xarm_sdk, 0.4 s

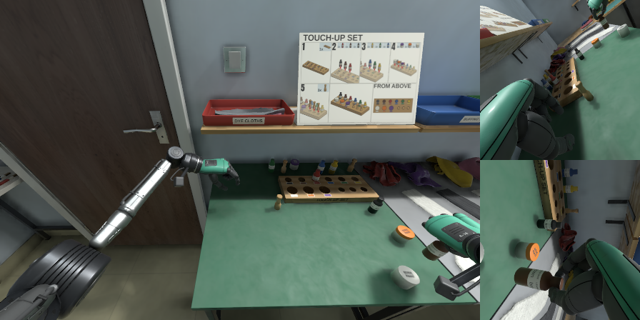R 364 -535 880, 11 -70 -71, 99 16 -1, 5, tips 15 33 124, 15 61 125, 6 45 63, -10 43 56, -22 41 51. L 582 35 868, 5 -43 -90, -11 89 -43, 21, tips 15 -22 124, 15 -71 125, 6 -44 75, -10 -40 66, -22 -39 59. Base. Head 0 28. Camera 154 0 1297, 81 0 -59, 0 -100 0
right.set_servo_cartesian([363.8, -535.4, 879.9, -179.2, 45.1, 99.7])
right.set_gripper_position(45)
right.move_thumb(15.2, 33.0, 123.8)
right.move_index(15.5, 60.9, 124.9)
right.move_middle(6.4, 45.2, 62.7)
right.move_ring(-10.4, 42.5, 55.9)
right.move_little(-21.7, 41.1, 51.1)
left.set_servo_cartesian([581.9, 34.6, 867.9, -154.4, -0.2, -172.8])
left.set_gripper_position(183)
left.move_thumb(15.1, -22.0, 124.4)
left.move_index(15.5, -71.3, 125.5)
left.move_middle(6.5, -44.0, 74.7)
left.move_ring(-10.0, -40.0, 65.8)
left.move_little(-21.7, -38.8, 59.4)
base.move(0.0, 0.0, 0.0)
head.move(0.1, 28.1)

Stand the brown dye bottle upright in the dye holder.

right.set_servo_cartesian([396.8, -487.1, 885.6, -179.1, 45.1, 101.2])
right.set_gripper_position(0)
right.move_thumb(17.3, 49.2, 118.5)
right.move_index(18.4, 45.2, 119.6)
right.move_middle(6.3, 45.0, 63.2)
right.move_ring(-10.6, 42.8, 55.7)
right.move_little(-20.9, 40.4, 51.8)
left.set_servo_cartesian([582.0, 34.7, 867.9, -154.3, -0.3, -172.8])
left.set_gripper_position(184)
left.move_thumb(15.2, -22.7, 124.4)
left.move_index(15.4, -71.1, 125.4)
left.move_middle(6.4, -43.9, 74.7)
left.move_ring(-10.0, -39.9, 65.9)
left.move_little(-21.5, -39.3, 59.3)
